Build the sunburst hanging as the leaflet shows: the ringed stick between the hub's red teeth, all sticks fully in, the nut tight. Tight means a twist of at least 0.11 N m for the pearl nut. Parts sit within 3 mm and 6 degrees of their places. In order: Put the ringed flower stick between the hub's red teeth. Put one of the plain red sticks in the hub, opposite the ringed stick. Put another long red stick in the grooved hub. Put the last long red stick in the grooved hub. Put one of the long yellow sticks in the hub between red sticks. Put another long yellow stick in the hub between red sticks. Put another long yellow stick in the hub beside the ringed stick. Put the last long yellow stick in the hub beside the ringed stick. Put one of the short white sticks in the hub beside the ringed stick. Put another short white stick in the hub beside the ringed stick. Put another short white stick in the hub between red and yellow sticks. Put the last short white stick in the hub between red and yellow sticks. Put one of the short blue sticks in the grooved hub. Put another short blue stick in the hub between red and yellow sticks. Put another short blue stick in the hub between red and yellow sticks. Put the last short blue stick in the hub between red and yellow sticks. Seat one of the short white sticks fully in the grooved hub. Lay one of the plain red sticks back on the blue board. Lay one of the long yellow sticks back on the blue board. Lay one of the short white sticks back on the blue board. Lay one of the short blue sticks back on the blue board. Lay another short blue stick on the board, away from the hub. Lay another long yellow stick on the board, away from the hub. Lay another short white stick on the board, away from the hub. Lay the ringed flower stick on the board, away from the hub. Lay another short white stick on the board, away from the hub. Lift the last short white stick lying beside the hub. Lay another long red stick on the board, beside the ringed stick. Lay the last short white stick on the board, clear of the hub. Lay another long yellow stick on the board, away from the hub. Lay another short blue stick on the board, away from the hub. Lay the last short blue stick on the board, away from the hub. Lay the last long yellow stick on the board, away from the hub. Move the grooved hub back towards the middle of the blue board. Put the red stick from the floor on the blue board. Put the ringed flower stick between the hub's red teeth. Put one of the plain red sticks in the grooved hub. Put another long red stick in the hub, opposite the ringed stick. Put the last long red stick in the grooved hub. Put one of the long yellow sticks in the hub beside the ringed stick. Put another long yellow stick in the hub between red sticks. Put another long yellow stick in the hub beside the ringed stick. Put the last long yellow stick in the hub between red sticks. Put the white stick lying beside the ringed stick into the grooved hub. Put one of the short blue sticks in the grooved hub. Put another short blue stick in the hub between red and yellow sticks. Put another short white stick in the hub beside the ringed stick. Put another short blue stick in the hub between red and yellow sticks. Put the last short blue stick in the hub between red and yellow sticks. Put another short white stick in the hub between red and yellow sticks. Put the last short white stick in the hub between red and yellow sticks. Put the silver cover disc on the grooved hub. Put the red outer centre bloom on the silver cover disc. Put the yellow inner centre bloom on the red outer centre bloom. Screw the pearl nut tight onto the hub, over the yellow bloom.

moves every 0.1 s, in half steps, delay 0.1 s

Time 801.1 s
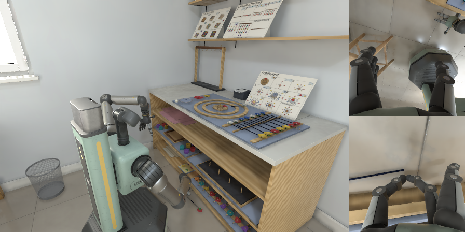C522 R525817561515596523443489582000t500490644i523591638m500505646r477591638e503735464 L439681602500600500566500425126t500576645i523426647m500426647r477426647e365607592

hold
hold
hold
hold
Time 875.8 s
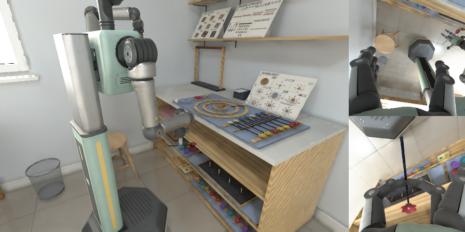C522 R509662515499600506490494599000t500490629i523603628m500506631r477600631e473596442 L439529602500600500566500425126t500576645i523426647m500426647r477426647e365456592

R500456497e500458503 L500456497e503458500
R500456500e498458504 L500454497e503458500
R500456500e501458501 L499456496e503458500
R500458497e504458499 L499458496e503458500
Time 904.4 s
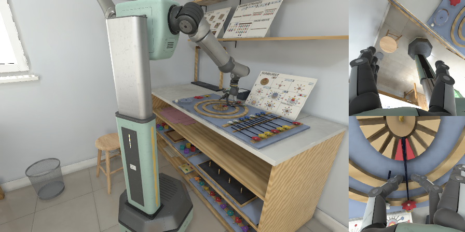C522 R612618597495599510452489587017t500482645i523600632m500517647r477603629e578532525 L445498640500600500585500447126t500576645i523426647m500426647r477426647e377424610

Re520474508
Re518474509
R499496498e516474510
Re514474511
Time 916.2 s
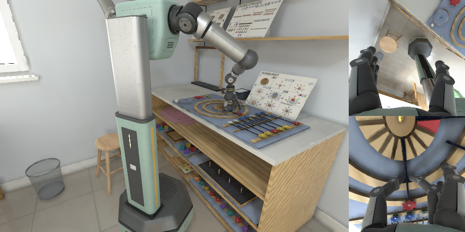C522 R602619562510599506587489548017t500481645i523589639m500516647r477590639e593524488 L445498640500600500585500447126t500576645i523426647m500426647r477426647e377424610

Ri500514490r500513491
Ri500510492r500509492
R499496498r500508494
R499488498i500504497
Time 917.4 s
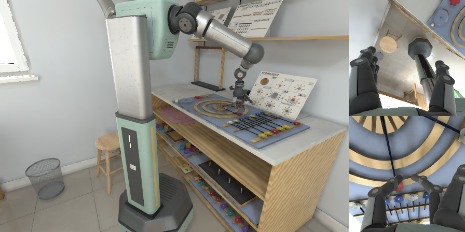C522 R620609553510599505587489548018t500482645i523603629m500517647r477603629e597515481 L445498640500600500585500447126t500576645i523426647m500426647r477426647e377424610

R605498441
R607498442
R606498443
R607498442
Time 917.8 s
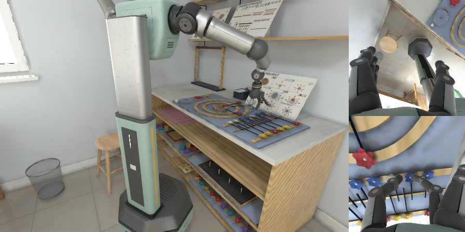C522 R647610538509599505587489548018t500482645i523603629m500517647r477602629e598511479 L445498640500600500585500447126t500576645i523426647m500426647r477426647e377424610

R601500443
R587504450
R577508457e508490565
R555506468e508488565
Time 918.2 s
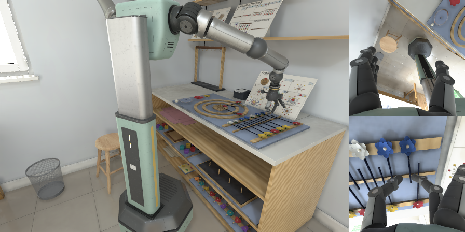C522 R666611528509599506587489548018t500482645i523603629m500517647r477602629e600510489 L446498640500600501585500447126t500576645i523426647m500426647r477426647e377424610

R533498481e503494546
R513500489499502498500e499500530
R507504492e497502535
R506506490e497504548
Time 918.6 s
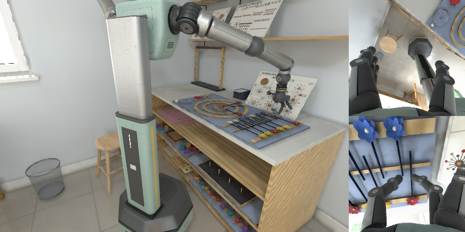C522 R669612526509599506587489548018t500482645i523603629m500517647r477602629e600509497 L445498640500600501585500447126t500576645i523426647m500426647r477426647e377424610

R509502491e494502559
R511500495499500498500e491500558
R512502496500502496500e492504542
R513500494501500497500e492506529
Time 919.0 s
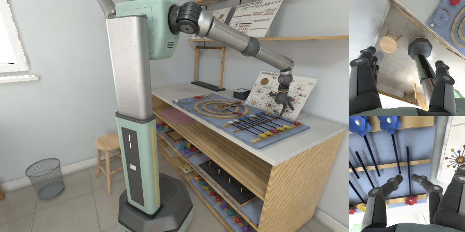C522 R673613525511599506587488547018t500482645i523603629m500517647r477602629e599509508 L445498640500600500585500447126t500576645i523426647m500426647r477426647e377424610

R511498490
R513496491e499500503
R505504488498500501500e504496491
R496504488498500501500e504496491
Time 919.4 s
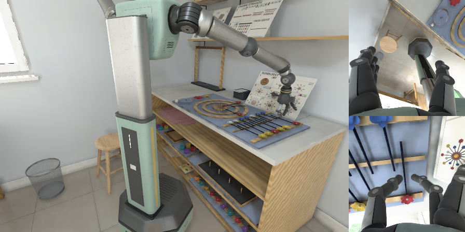C522 R676614524510599506587488547018t500482645i523603629m500517647r477602629e599509508 L445498640500600500585500447126t500576645i523426647m500426647r477426647e377424610

Re501500497
hold
hold
hold
hold
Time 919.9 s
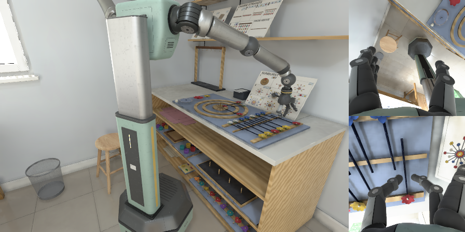C522 R675614523510599506587489547018t500482645i523603629m500517647r477602629e599509508 L445498640500600500585500447126t500576645i523426647m500426647r477426647e377424610

R495496498
R493494499
hold
R495496498
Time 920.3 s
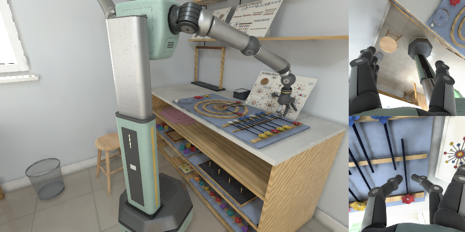C522 R675614523510599506587489547018t500482645i523603629m500517647r477602629e600508506 L445498640500600500585500447126t500576645i523426647m500426647r477426647e377424610

hold
Rm500499500
R496506497t500504500m500496500
R496520496t500505500m500495500
R494524496t500505500m500495500
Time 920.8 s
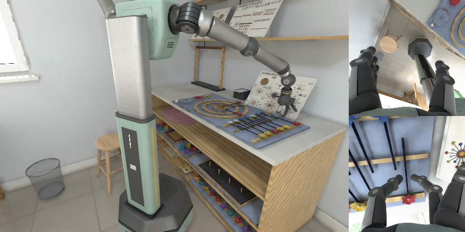C522 R675616523510599505587489547013t500484645i523603629m500514647r477602629e598511509 L445498640500600501585500447126t500576645i523426647m500426647r477426647e377424610

R495520498t500505500m500495500
R496512497t500505500m500495500
Rt500505500m500495500
Rt500504500m500494500
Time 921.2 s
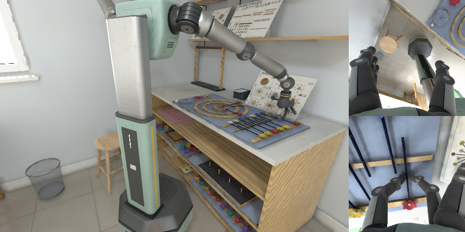C522 R675619522510599505587489547003t500489645i523603629m500510647r477602629e596515510 L445498640500600500585500447126t500576645i523426647m500426647r477426647e377424610

R497500499t500501499m500496498
R497500499500500500500t500504498i500498502m500492496r500498502
Rt500505497i500494505m500490494r500494505
Ri500492506r500492506
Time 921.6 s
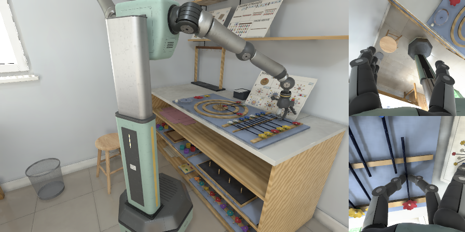C522 R675619522510599505587489547001t500490644i523601631m500508646r477601631e596515510 L445498640500600500585500447126t500576645i523426647m500426647r477426647e377424610

Rt500506498i500493506m500490496r500493506
Ri500494505r500494505
Ri500493505r500493505
hold
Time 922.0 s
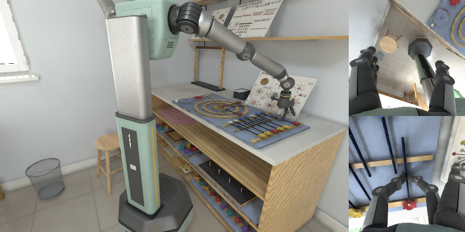C522 R675619522510599505587489547000t500490644i523593638m500508646r477593637e596515510 L445498640500600500585500447126t500576645i523426647m500426647r477426647e377424610

R497494499
R497486499i500496502r500501499e513478491
R497474499i500495503
R495464498
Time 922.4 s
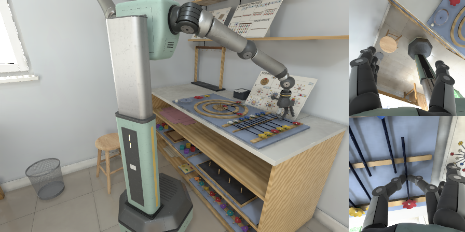C522 R675616523510599505587489547000t500490645i523586642m500508647r477584643e598511507 L446498640500600500585500447126t500576645i523426647m500426647r477426647e377424610

R482464500i500495502
R466464504
R455470509
R448480513500498500500i500496502m500491496
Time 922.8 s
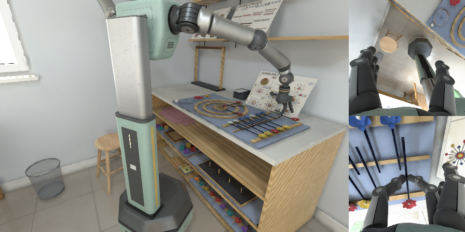C522 R670610523510599505587489547000t500490645i523581643m500508647r477584643e604499492 L445498640500600500585500447126t500576645i523426647m500426647r477426647e377424610

R443490515
R445494514501498502500
R458496510
R473498504
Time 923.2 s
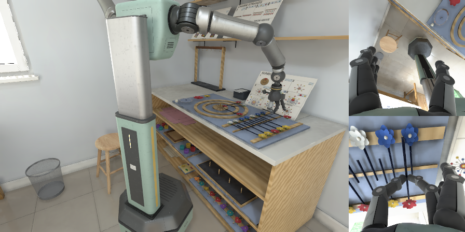C522 R659609526510599505587489549000t500490645i523578645m500508647r477584643e604495483 L445498640500600500585500447126t500576645i523426647m500426647r477426647e377424610

R485500501
R493498499
hold
hold
hold
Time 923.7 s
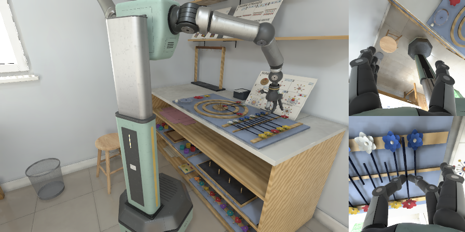C522 R657609527509599506587489548000t500490645i523578645m500508647r477584643e604495482 L445498640500600500585500447126t500576645i523426647m500426647r477426647e377424610

hold
hold
R499500498
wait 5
Re497518499
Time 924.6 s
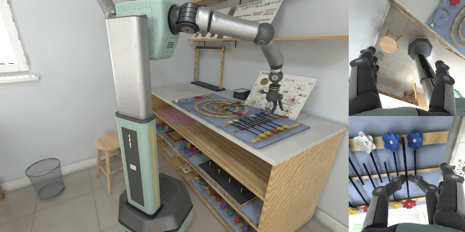C522 R657609527509599506587489548000t500490645i523578645m500508647r477584643e604495482 L445498640500600500585500447126t500576645i523426647m500426647r477426647e377424610

Re492528493
Re493528495
Re492524497
Re492524497
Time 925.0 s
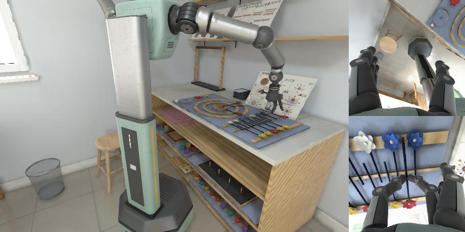C522 R658609527509599506587489549000t500490645i523578645m500508647r477584643e602500480 L445498640500600500585500447126t500576645i523426647m500426647r477426647e377424610

Re492526497
Re490528498
Re491526500
Re489528501
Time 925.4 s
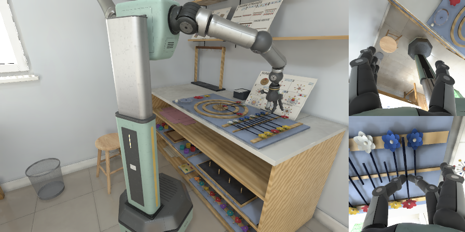C522 R657609527509599506587489549000t500490645i523578645m500508647r477584643e600506479 L445498640500600500585500447126t500576645i523426647m500426647r477426647e377424610

Re489528501
Re489526501
Re488528504
R497498499e487530504
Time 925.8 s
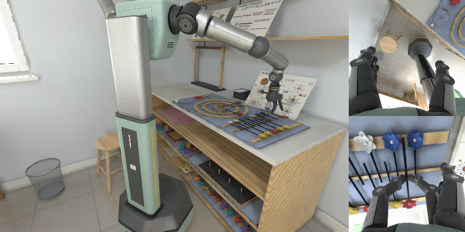C522 R658609527510599506587489549000t500490645i523578645m500508647r477584643e598512478 L445498640500600500585500447126t500576645i523426647m500426647r477426647e377424610

Re487528506
Re485530505
Re486530507
Re484530508
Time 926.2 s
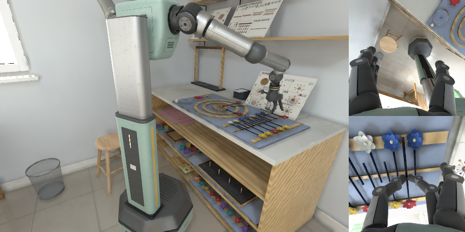C522 R658609527509599506587489549000t500490645i523578645m500508647r477584643e595518478 L445498640500600500585500447126t500576645i523426647m500426647r477426647e377424610

R497498499e483532511
Re481532512
Re482530513
Re482528513
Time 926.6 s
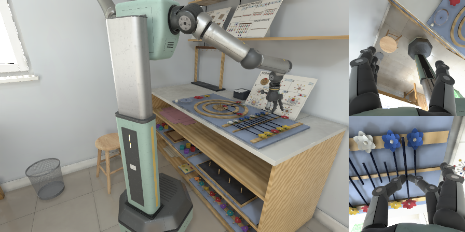C522 R658609527509599506587489549000t500490645i523578645m500508647r477584643e591525480 L445498640500600500585500447126t500576645i523426647m500426647r477426647e377424610

R497498499e481530516
Re481530516
Re480528519
R497498499e479528520
